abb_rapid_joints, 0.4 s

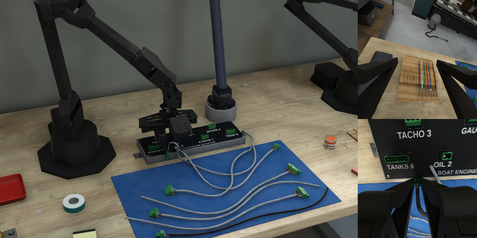R joints 64 -7 136 -2 51 65, 176 -242 39, 2 -1 -100, 0 100 -1, 10. L joints -45 -56 153 55 61 123, 282 487 193, 81 -20 -55, -3 -95 31, 66. Camera 1178 -603 785, -80 31 -52, 36 93 1
T_ROB_R: MoveAbsJ [64.0,-7.0,135.8,-1.5,51.3,64.8], vmax, fine, tool0;
T_ROB_R: g_MoveTo 10.1;
T_ROB_L: MoveAbsJ [-45.5,-56.4,153.4,55.5,60.7,123.2], vmax, fine, tool0;
T_ROB_L: g_MoveTo 66.0;

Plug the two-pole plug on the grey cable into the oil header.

T_ROB_R: MoveAbsJ [64.0,-7.0,135.4,-1.3,52.2,64.8], vmax, fine, tool0;
T_ROB_R: g_MoveTo 0.0;
